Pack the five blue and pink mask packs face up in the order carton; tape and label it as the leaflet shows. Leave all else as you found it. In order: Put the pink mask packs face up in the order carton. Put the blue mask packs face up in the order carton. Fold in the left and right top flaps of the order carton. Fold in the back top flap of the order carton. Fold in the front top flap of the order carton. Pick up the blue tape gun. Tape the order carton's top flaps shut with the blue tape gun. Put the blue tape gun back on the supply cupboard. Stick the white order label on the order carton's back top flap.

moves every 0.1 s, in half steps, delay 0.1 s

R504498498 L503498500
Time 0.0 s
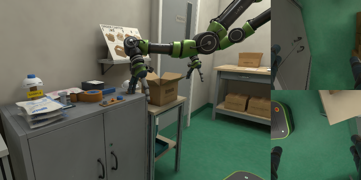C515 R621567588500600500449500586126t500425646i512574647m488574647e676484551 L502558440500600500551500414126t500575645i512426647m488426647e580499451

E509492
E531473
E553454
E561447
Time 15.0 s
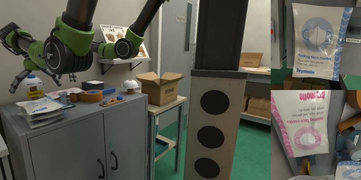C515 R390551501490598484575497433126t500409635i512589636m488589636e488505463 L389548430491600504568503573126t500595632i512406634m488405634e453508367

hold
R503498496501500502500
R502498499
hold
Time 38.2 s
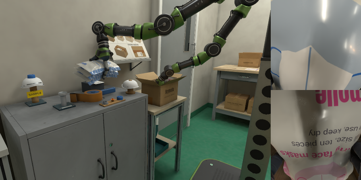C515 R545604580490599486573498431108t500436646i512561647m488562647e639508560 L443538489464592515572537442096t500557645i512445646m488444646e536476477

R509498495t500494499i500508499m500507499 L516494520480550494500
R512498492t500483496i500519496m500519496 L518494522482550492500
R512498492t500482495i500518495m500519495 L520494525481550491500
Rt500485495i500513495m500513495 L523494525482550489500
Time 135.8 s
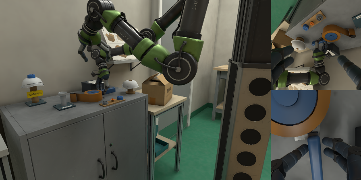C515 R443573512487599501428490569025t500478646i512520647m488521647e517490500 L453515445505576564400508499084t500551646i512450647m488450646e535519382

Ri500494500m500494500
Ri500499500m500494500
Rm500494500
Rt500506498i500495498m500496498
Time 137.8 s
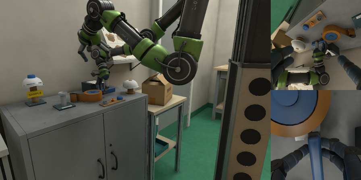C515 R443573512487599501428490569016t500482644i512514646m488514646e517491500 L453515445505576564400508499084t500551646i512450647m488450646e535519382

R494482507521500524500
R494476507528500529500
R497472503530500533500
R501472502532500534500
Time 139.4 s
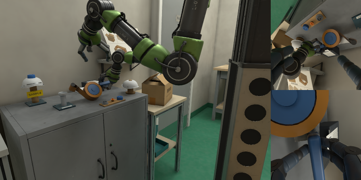C515 R445560511432551553463414535015t500482644i512514647m488514646e562518482 L453515445505576564400508499084t500551646i512450647m488450646e534519382

R524472479531500537500
R525462476531500537500
R531440471531498537500
R534420468528498534500
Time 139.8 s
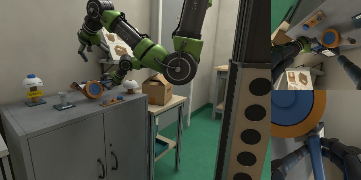C515 R448556508425527561480404518015t500482644i512513646m488514646e572519481 L453515445505576564400508499084t500551646i512450647m488450646e534519382

R535418470523498529500
R529430477516500521500
R518454486
R508476494503500507500
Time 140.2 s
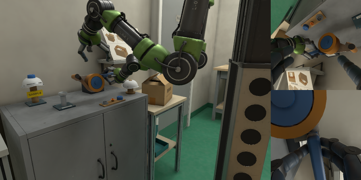C515 R453544503422506562495400503015t500481644i512513646m488515646e581520481 L453515445505576564400508499084t500551646i512450647m488450646e534519382

R504490498t500528486m500476488
hold
hold
hold
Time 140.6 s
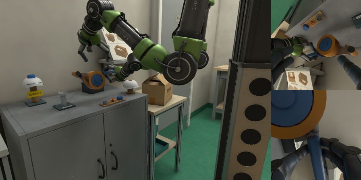C515 R453541502422503562498400501015t500481644i512513646m488515646e582520481 L453515445505576564400508499084t500551646i512450647m488450646e534519382

hold
hold
R502498499
R502500499497500503500
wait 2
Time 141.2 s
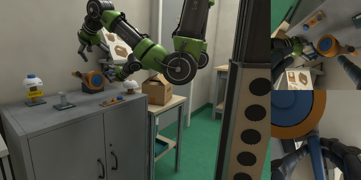C515 R453541502422502562498400502015t500481644i512513646m488515646e582520481 L453515445505576564400508499084t500551646i512450647m488450646e534519382

hold
R515482520 L506498515500502500500
R532468543499498503500 L509496531500506500500
R548450571497494503500 L511496545500508500500
R560438589497492503500 L511494552500510500500
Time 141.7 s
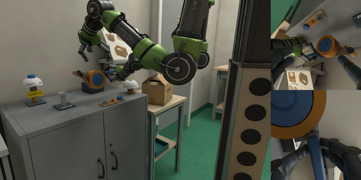C515 R455540504422502562498400502015t500481644i512513646m488514646e584520481 L453515447506576564400508500084t500551646i512450647m488450646e534519382

R569432599497492503500 L512494558500510500500
R571428600497494503500 L512494562502512499500
R571430600497496503500 L512494569502512499500
R571430600498496505500 L514494572502514499500
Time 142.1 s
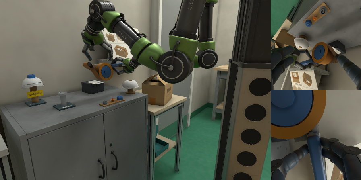C515 R465530520419503558499400503015t500481644i512513646m488515646e596519480 L455515456510576564400508506084t500551646i512450647m488450646e531518385

R573432599496496506500 L515494574500514500500
R576434600 L515496574500514500500
R576436600496498506500 L515496576500514500500
R575440603496498506500 L515496576503514501500
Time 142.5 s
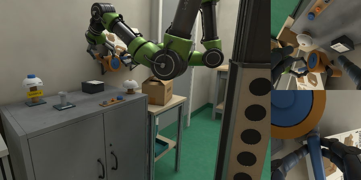C515 R477519536417502556500400505015t500481644i512513646m488514646e602518474 L457514468515576563401509513084t500551646i512450647m488450646e527517390

R574444605497496508500 L516498572503512501500
R573446608497496508500 L515498565502512499500
R572450611496496511500 L513498555500510500500
R568454608496498511500t500527487i500476488m500475488 L511498545500508500500
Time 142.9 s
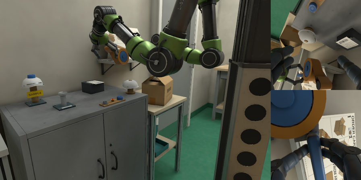C515 R489511553416501554503400506015t500481644i512513646m488514646e597518468 L460514480520576562403508521084t500551646i512450647m488450646e523515395

R559462592 L510500537500506500500
R548470571499500507500 L507498532
R531482541498500505500 L507498521
L504498509501502502500
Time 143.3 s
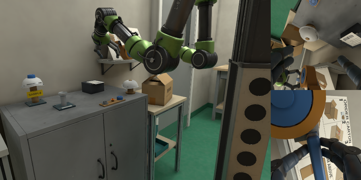C515 R499504569415498553507401508015t500481644i512513646m488514646e589519472 L461514487523576561404509525084t500551646i512450647m488450646e521514399

hold
hold
hold
R501496497
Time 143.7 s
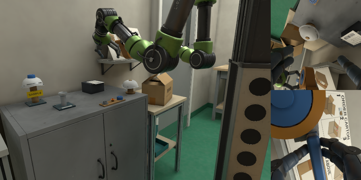C515 R501504572415498553508401508015t500481644i512513646m488514646e587519473 L461514489523576561404508526084t500551646i512450647m488450646e521513400

hold
R501496497 L502498495
R500496496
hold
hold
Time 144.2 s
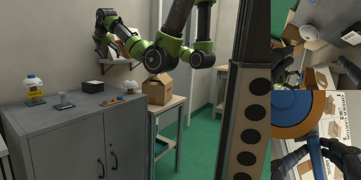C515 R500504572415498553508401508015t500481644i512513646m488514646e587519473 L461514489523576561404508526084t500551646i512450647m488450646e521513400

R501496497
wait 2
B498498500
B493492500
B486483501
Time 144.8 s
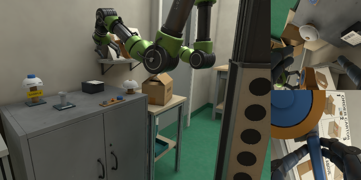C515 R500503572415498553508401508015t500481644i512513646m488514646e588519473 L461514489523576561404508526084t500551646i512450647m488450646e522513400

R509496500 L509496500500500500500 B478474502
B471467502
B465460502
B461455502
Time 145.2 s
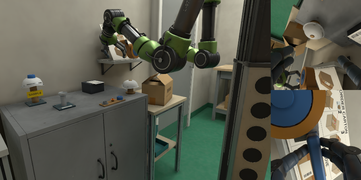C515 R510503577415498553507401508015t500481644i512513646m488514646e599519479 L472514494523576561404509525084t500551646i512450647m488450646e533514406

B459451502
B458450502
L497500499 B457449503
B458451503
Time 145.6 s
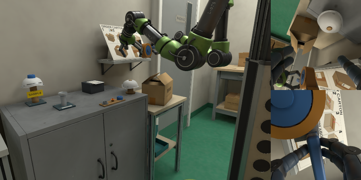C515 R534503591415498552508401508015t500481644i512513646m488514646e622519493 L496514508522576561403508525084t500551646i512450647m488450646e556513420

B461454502
B465459502
B470465502
B477473502
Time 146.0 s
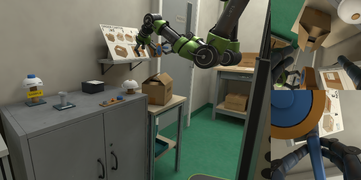C515 R556503605414498551508401508015t500481644i512513646m488514646e644519507 L518514521522576561403508524084t500551646i512450647m488450646e579513433

B484481501
B491490500
hold
hold
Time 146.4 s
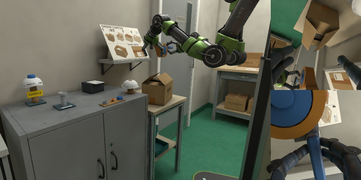C515 R565503610414498551508401508015t500481644i512513646m488514646e654519513 L528514526521576561403508524084t500551646i512450647m488450646e589513438

hold
R504496498498500501500
hold
R507496501
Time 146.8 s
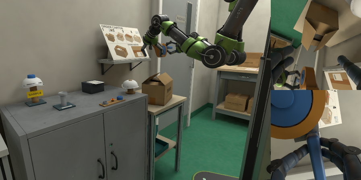C515 R564503609414498551507401508015t500481644i512513646m488514646e654519513 L526514525522576562403509524084t500551646i512450647m488450646e589513438

hold
hold
Rt500527488i500476487m500475487
hold
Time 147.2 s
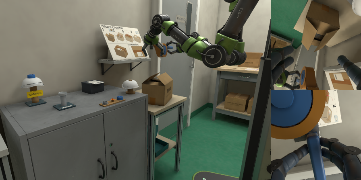C515 R565503610414498551507401508015t500481644i512513646m488514646e653519513 L528514526522576561403508524084t500551646i512450647m488450646e589513438

hold
hold
hold
R503500497 L503502497
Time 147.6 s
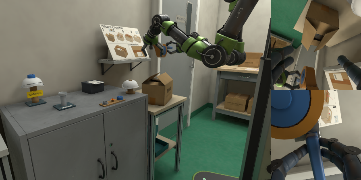C515 R564503610414498551507401508016t500480645i512512646m488514646e653519513 L527514526522576561403508524084t500551646i512450647m488450646e589513438

R501512497e499516503 L501514497e498514501
R501528497e499532503 L501530497e498532501
R501546497e501548502 L501548497e500548500
R501560497i500478489e501554497 L501562497e503554497
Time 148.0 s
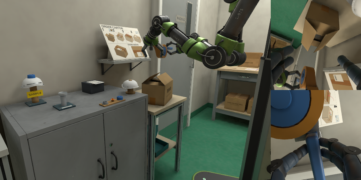C515 R564506610414498551507401508016t500480645i512512645m488514646e654521513 L527516526522576561403508524084t500551646i512450647m488450646e589515438

R501560497e501554497 L501562497e501556497
R503558497e502554499 L503560497e501556497
R503554497e500554500 L503554497e500554500
R503550497e499554503 L503550497e498554501
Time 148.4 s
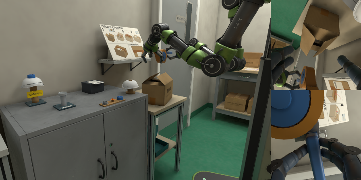C515 R564516610414498551507401508016t500480645i512512645m488514646e654530513 L527526526522576561403508524084t500551646i512450647m488450646e589524438

R501550497e499554503 L501552497e498554501
R501548497e499554503 L501550497e498554501
R501540497e496554506 L501544497e495552504
R501526497e497544508 L501528497e493540505
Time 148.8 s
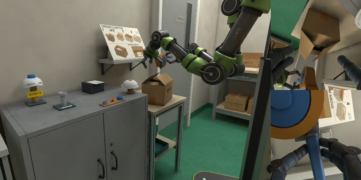C515 R564525610414498551507401508016t500480645i512512645m488514646e654539513 L527535526522576561403508524084t500551646i512450647m488450646e589533438

hold
hold
hold
hold
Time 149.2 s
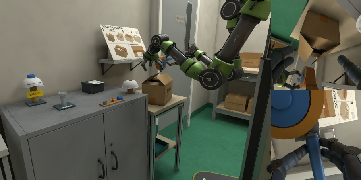C515 R564528610414498551507401508016t500480645i512512645m488514646e653544513 L527539526522576561403508524084t500551646i512450647m488450646e589538438

R514500523497498503500 L505502513500502500500
R524504553497498508500 L509502529500504500500
R536508589494496511500 L511504543500506500500
R545512611493496514500 L511504549500508500500
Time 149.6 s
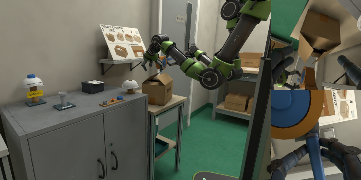C515 R566528613414497550508401509016t500480645i512512645m488514646e652544515 L528539528522576561403508525084t500551646i512450647m488450646e588538439

R551520624493494514500 L514506555500508500500
R552530623494494511500 L514506561501510502500
R550546618496494510500 L516508565501510502500
R547562610497494510500 L517508569500510500500
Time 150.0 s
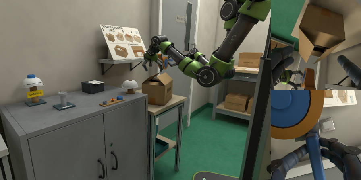C515 R573532632412493548514402512016t500480645i512512645m488514646e647544528 L530540537525576560405509529084t500551646i512450647m488450646e587536444

R542578602499492507500 L518510570500510500500
R538590593500492506500 L519510572500510500500
R533602581503492503500 L519512572501510502500
R531612570507492501500 L518510570501510502500
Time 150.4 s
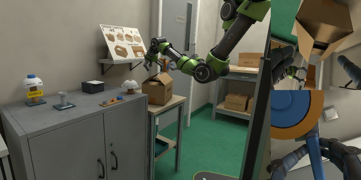C515 R580544650410489543518402513016t500480645i512512645m488514646e646542542 L532542549528576558407509535084t500551646i512450647m488450646e585533450

R525620557512492497500 L517512569501510502500
R520624544516494496500t500529487 L515510563500510500500
R513630531520496492500 L515508552
R508630519521496489500 L513506542502506499500
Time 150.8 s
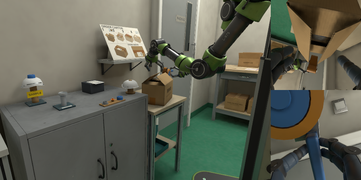C515 R584564660408487538517402507016t500480645i512512645m488514646e646538555 L535544561531577556409508540084t500551646i512450647m488450646e583529457

R504612509520496490500 L510506535503504501500
R503584503514498492500 L509506529501504502500
R503548501509500494500 L508502519
hold
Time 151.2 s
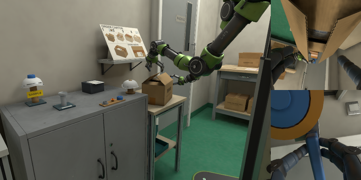C515 R585583663407487534512401495016t500480645i512512645m488514646e645533567 L537546568533576555410508543084t500551646i512450647m488450646e582526461

R501504497 L503498501
Rt500529486i500479490m500476488
hold
hold
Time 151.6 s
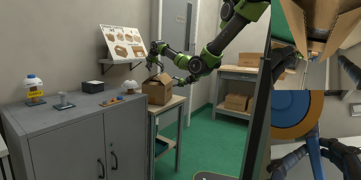C515 R585586663407488534510401493016t500480645i512512645m488514646e645532569 L537546569533577555410508543084t500551646i512450647m488450646e582526462

R500496496497500499500 L503526497
R499496492 L504552494502502499500
R499498487497500497500 L504578494
R498498484 L502584495
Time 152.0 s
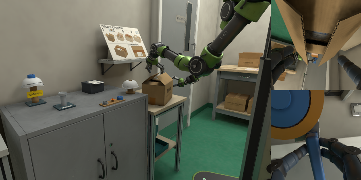C515 R585587663407489534509401494016t500480645i512512645m488514646e645532568 L538551569534576555410508544084t500551646i512450647m488450646e583526462

R497498482497502497500 L500580496
R495500483494502496500 L502572495
R495498483 L502556495
R495500483494500496500 L503542497
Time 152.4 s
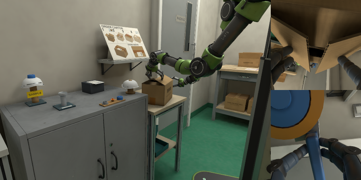C515 R584587661407492535507400495016t500480645i512512645m488514646e645534564 L537563569534576556411508544085t500551646i512449646m488450646e584528460

R495500483 L503528497
R496500484496502495500
R497500486
R497498488497502497500
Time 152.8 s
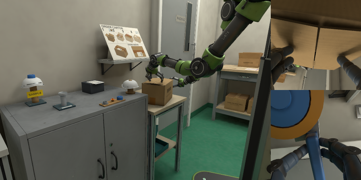C515 R583588658407495535504400497016t500480645i512512645m488514646e645536561 L537566569534576556411507544082t500550646i512450646m488450646e584528459

R497496488 Lt500503499
R496498484
R493498483 Li500500501
R493496483 Lt500503500
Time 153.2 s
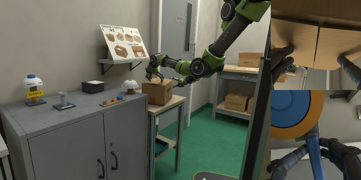C515 R583588657407497536503400498016t500480645i512512645m488514646e645537558 L537566569534576556411507544083t500550645i512450646m488450646e584528459

R495496487
hold
Lt500503500
hold
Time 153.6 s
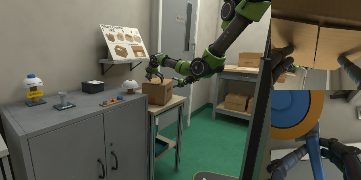C515 R582588656407497537503400498016t500480645i512512645m488514646e645538556 L537566569534576556411507544083t500551645i512450647m488450646e584528459

Lt500503501
hold
Lt500503501
hold
Lt500503500
hold
R497496493
R498490494
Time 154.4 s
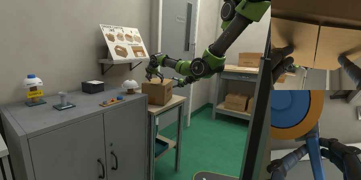C515 R582588656407497537503400498016t500480645i512512645m488514646e645538556 L537566569534576556411507544084t500551646i512450647m488450646e584528459

R500480494
R500468494t500530485i500480491 Li500499500
R500456494
R498448494
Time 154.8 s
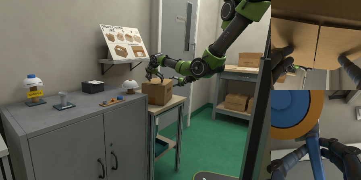C515 R582585656407497536503400498016t500480645i512512646m488514646e645538555 L537566569534576556411507544084t500551646i512450647m488450646e584528459

R498444494
R498442494502498499500
R501440497507498497500 Lt500502499
R502438499513498495500
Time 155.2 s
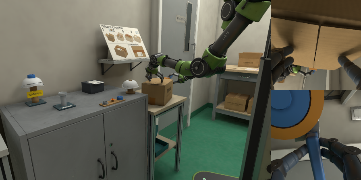C515 R582576656407497536502400497016t500480645i512512646m488514646e645539552 L537566569533576556411507544084t500551646i512450646m488450646e584528459

R502436499519500492500
R499420498528500489500
R495398489543500483500
R492378480556500477500
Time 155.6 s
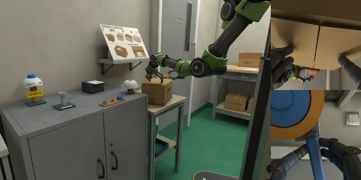C515 R582566656406498535496401485016t500480645i512512646m488514646e645540548 L537566569534576556411507544084t500551645i512450646m488450646e584528459

R486370467562500473500
R482370456566500471500
R477376444566500471500
R471388434567500473500 Lt500502501i500500501
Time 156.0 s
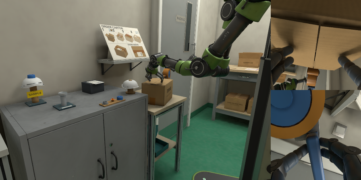C515 R580546651406502535480415452016t500480645i512512646m488514646e645543540 L537566569534576556411507544084t500552645i512450646m488450646e584528459

R468398427567500473500
R464408417567500473500
R461418410566500471500
R458428403568500470500
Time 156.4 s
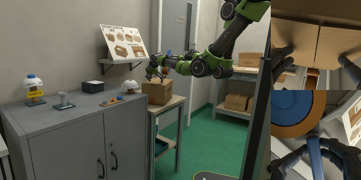C515 R574530639407505537467443425016t500480645i512513646m488513646e646544529 L537566569534576556411507544084t500551646i512450647m488450646e584528459

R455440395568500470500
R452452392568500470500 Li500499500
R450464387566498471500
R453476396559498476500 Lt500501499
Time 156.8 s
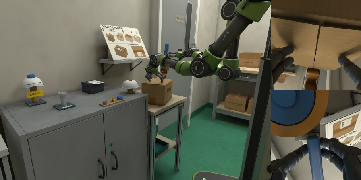C515 R566521623409508540460481411016t500481645i512513646m488513646e651544517 L537566569534576556411507544084t500551646i512450647m488450646e584528459

R463490416546498481500
R476502441532498489500
R484510461519498492500i500477489m500477488
R491512471511498495500
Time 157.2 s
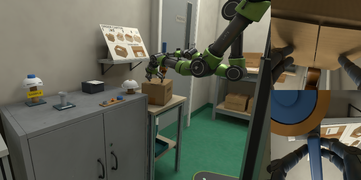C515 R560519610409508541460508409016t500481645i512513646m488513646e658544511 L537566569534576556411507544084t500551645i512450647m488450646e584528460

R491510473
R492508475
R492508480 Lt500501501
R494508485
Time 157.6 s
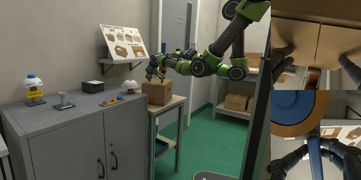C515 R558520606409507541460512409015t500481645i512513646m488513646e661543509 L538566569534576556411507544085t500552645i512450647m488450646e584528460

Lt500500501
hold
hold
hold
R495508489 L497480486t500507500i500492500m500494500
